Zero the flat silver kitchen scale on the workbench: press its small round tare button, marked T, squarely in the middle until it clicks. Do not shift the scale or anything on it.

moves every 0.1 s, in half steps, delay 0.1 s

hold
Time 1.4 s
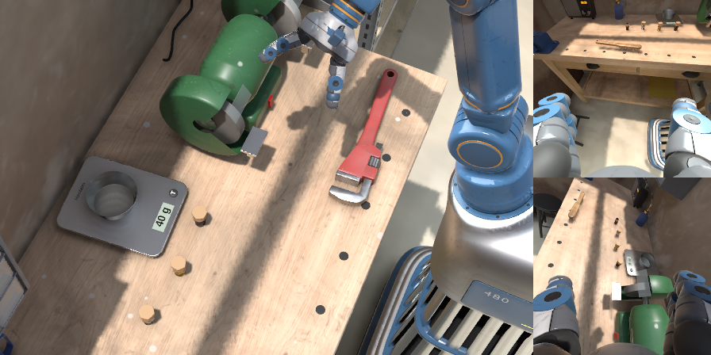C562 R525820471444557440417465544115t500428616i515570617m485570617e581734457 L615843310418555517521501598114t500572616i515429617m485429617e685756346

Rt500505503i500497501m500497501
Rt500527508i499485506m500485506
Rt500552506i498469508m500469508
Rt500570492i497460506m500460506
Rt500559485
hold
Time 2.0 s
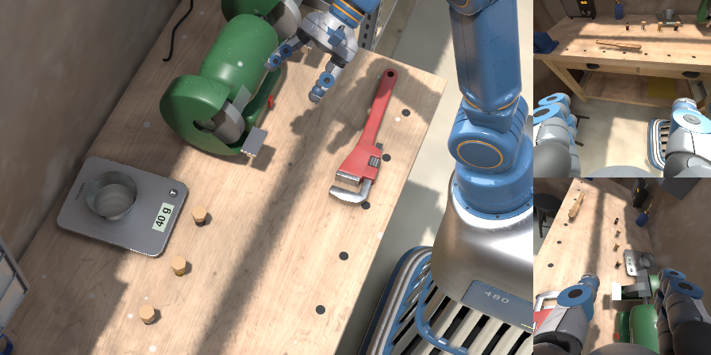C562 R525820471444557440417465544037t500482622i513542625m485542625e581734457 L615843310418555517521501598114t500572616i515429617m485429617e685756346

hold
Rt500508494i500492498m500494499
Rt500501499i501491494m500493494
Rt500496503i502496484m500496484
Rt500493505i503501475m500502474
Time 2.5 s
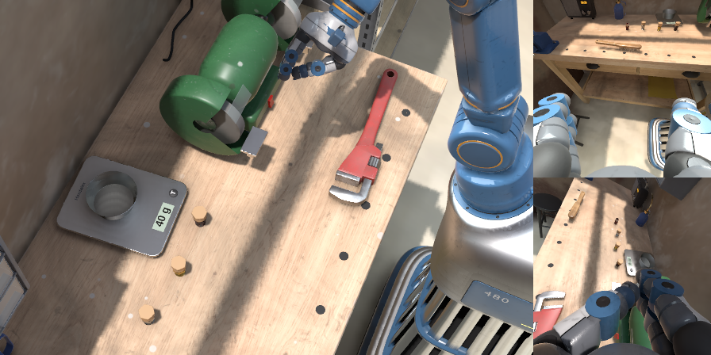C562 R525820471444557440417465544000t500508608i513522622m485523622e581734457 L615843310418555517521501598114t500572616i515429617m485429617e685756346

Rt500493505i502508476m500505477
Rm500507484
Rt500496502
hold
Rm500502499
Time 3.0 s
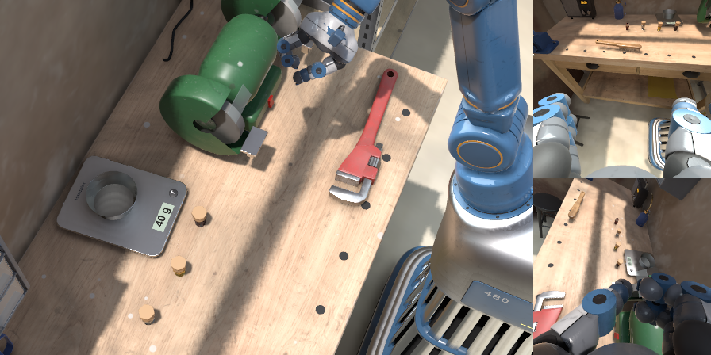C562 R525820471444557440417465544004t500500614i515527596m485526596e581734457 L615843310418555517521501598114t500572616i515429617m485429617e685756346

hold
Rt500501500e511498508
Re519498514
Re521498515
Rt500499500e525498516
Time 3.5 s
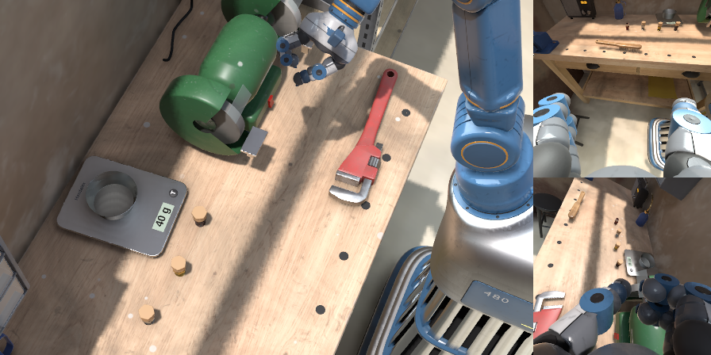C562 R525821471444557440417465544005t500500614i515528595m485527595e584734459 L615843310418555517521501598114t500572616i515429617m485429617e685756346

Rt500499500e530500520
Re534500525
Rt500500501e539500528
Re544504535
Re552508541
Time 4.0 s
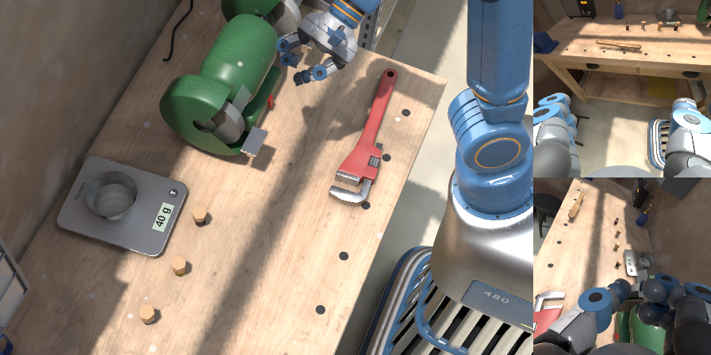C562 R525821471444557440417465544006t500499614i515528595m485527595e594734466 L615843310418555517521501598114t500572616i515429617m485429617e685756346

Re554512545
Re556516546
Re556522548
Re553526549
Re550528547
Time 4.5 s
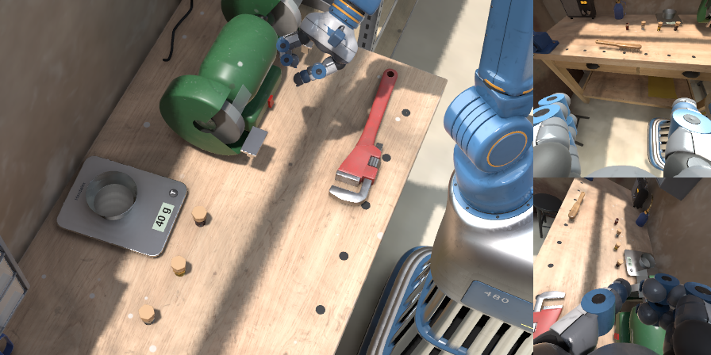C562 R525821471444557440417465544006t500499614i515528595m485527595e609739480 L615843310418555517521501598114t500572616i515429617m485429617e685756346

Re546532546
Re543534543
Re539536541
Re535538540
Re532538538
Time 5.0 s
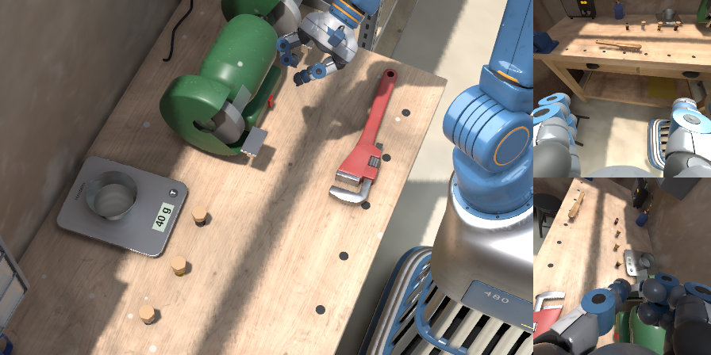C562 R525821471444557440417465544006t500499614i515528595m485527595e620749492 L615843310418555517521501598114t500572616i515429617m485429617e685756346

Re528538536
Re527540534
Re524542532
Re522542531
Re519542531
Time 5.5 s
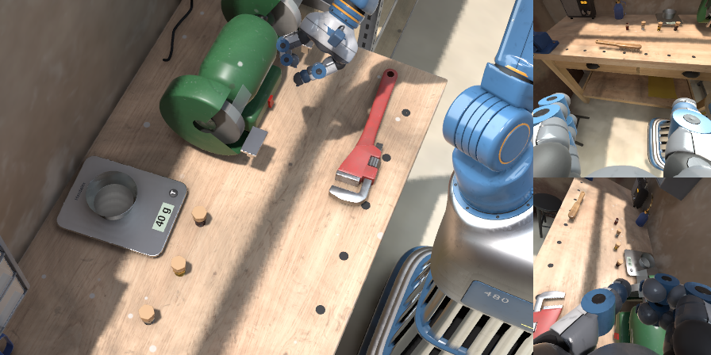C562 R525821471444557440417465544006t500499614i515528595m485527595e627761501 L615844310418555517521501598114t500572616i515429617m485429617e685756346

Re516544529
Re514546528
R495500496500504500500e507532520
R484500488500510497500e491500506
R468502476498518496500 L500500500
